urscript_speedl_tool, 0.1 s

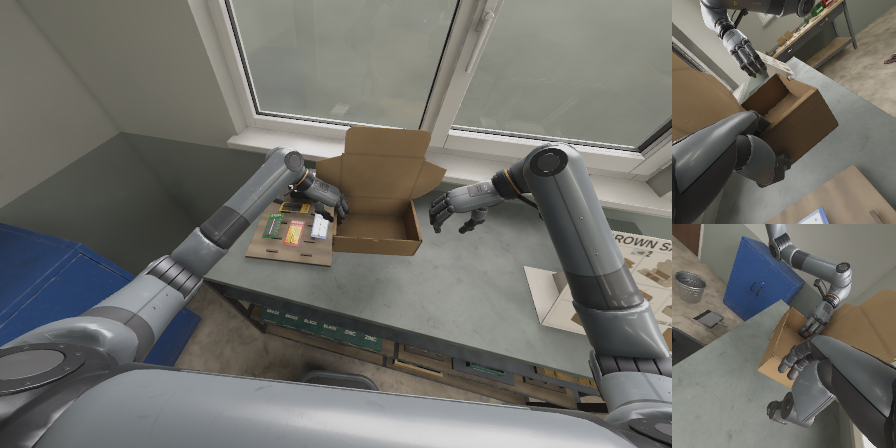R 289 450 341, 0 100 0, -98 0 17, 44, tips 17 17 123, 26 77 125, 6 77 125, -15 77 121. L -16 528 432, 10 99 -2, -99 10 13, 3, tips 20 -50 118, 26 -70 125, 6 -69 124, -14 -67 121. Base. Head 5 52. Camera 1545, 0 79 62, 100 0 0

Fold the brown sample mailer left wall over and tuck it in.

speedl(in_tool([0.000, 0.000, 0.000, 0.00, 0.00, 0.00]), a=5) # right
rq_move(138) # right
set_thumb([0.000, 0.000, 0.000]) # right
set_index([0.000, 0.000, 0.000]) # right
set_middle([0.000, 0.000, 0.000]) # right
set_ring([0.000, 0.000, 0.000]) # right
speedl(in_tool([0.000, 0.000, 0.000, 0.00, 0.00, 0.00]), a=5) # left
rq_move(255) # left
set_thumb([0.000, 0.000, 0.000]) # left
set_index([0.000, 0.000, 0.000]) # left
set_middle([0.000, 0.000, 0.000]) # left
set_ring([0.000, 0.000, 0.000]) # left
set_base([0.037, -0.001, -0.43])
set_head([0.00, 0.00])
